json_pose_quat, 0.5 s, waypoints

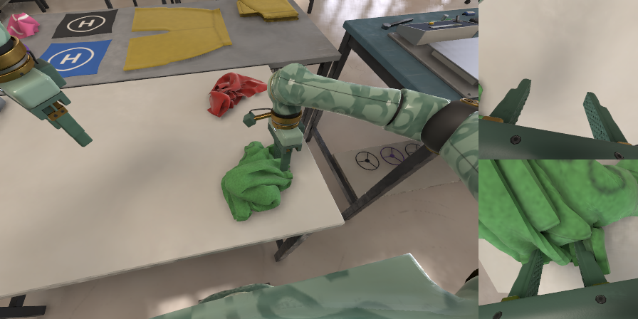R 441 -192 39, -25 0 -97, 97 0 -25, 42. L 476 238 225, 0 -1 -100, 71 71 0, 70. Base. Head -12 56. Camera 156 -15 512, 55 -12 -83, -21 -98 0
{"right": {"position": [0.441, -0.192, 0.039], "rotation": [0.090, -0.702, -0.701, 0.088], "gripper": 0.042}, "left": {"position": [0.476, 0.238, 0.225], "rotation": [0.003, 0.382, 0.924, -0.003], "gripper": 0.070}, "base": [0.000, 0.000, 0.000], "head": [-0.210, 0.976]}

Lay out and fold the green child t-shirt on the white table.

{"right": {"position": [0.439, -0.193, 0.038], "gripper": 0.022}}
